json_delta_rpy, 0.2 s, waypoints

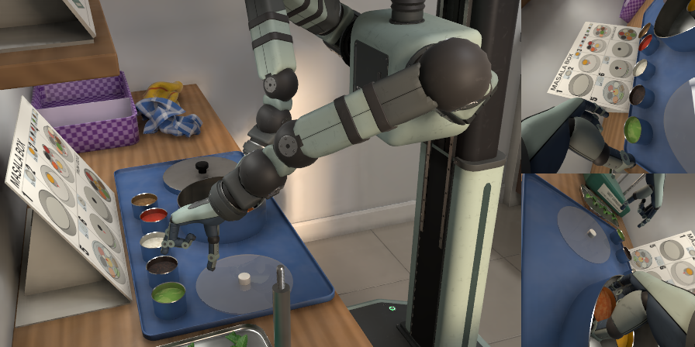R 420 36 42, 4 -10 -99, 86 50 -1, 38, tips 13 5 105, 13 74 105, 5 38 53, -9 35 47. L 572 246 112, 27 6 -96, -77 61 -18, 47, tips 13 2 104, 13 -80 105, 5 -36 62, -8 -34 55. Base. Camera 690 1056 655, -26 -86 -44, -95 31 -4

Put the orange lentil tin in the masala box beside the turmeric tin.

{"right": {"position": {"x": 0.2, "y": 0.3, "z": 11.3}, "grip": 0.54, "thumb": {"thumb_x": 0.0, "thumb_y": -5.0, "thumb_z": 0.0}, "index": {"index_x": 0.0, "index_y": 4.0, "index_z": 0.0}, "middle": {"middle_x": 0.0, "middle_y": -1.0, "middle_z": 2.0}, "ring": {"ring_x": 0.0, "ring_y": 0.0, "ring_z": 2.0}}, "left": {"position": {"x": 4.7, "y": -18.6, "z": -0.2}, "rotation": {"roll": 0.3, "pitch": 2.5, "yaw": 0.0}, "grip": 0.58, "thumb": {"thumb_x": -0.1, "thumb_y": -0.1, "thumb_z": 0.0}, "index": {"index_x": 0.1, "index_y": -0.2, "index_z": -0.2}, "middle": {"middle_x": 0.0, "middle_y": -0.2, "middle_z": 0.2}, "ring": {"ring_x": 0.0, "ring_y": 0.2, "ring_z": 0.2}}, "base": {"forward": -0.1, "left": 0.2, "turn_left": 0.0}}
